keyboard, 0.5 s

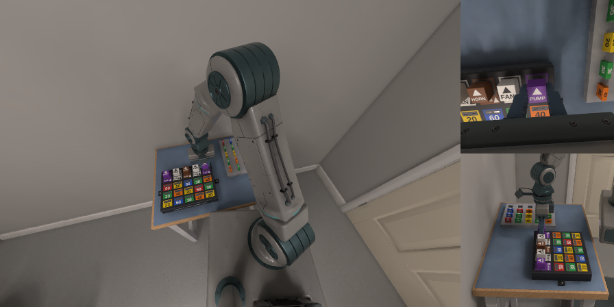R -125 642 400, 0 100 0, 97 0 23, 27. Camera 710, 0 81 59, 100 0 0

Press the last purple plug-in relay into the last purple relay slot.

> f26 x27
